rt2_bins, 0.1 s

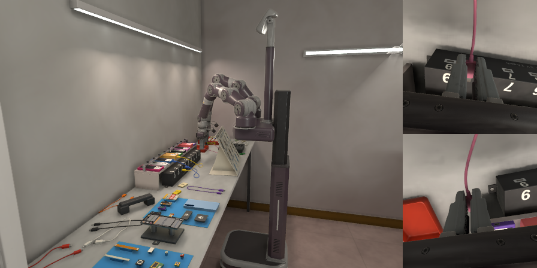R 428 -263 944, 3 0 -100, 0 100 0, 10. L 421 -127 919, 2 0 -100, 0 100 0, 14. Base. Camera -138 1689 1408, 29 -94 -20, -96 -29 -1

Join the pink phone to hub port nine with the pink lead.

0 128 124 125 128 128 128 254 128 119 117 128 128 128 255 128 128 128
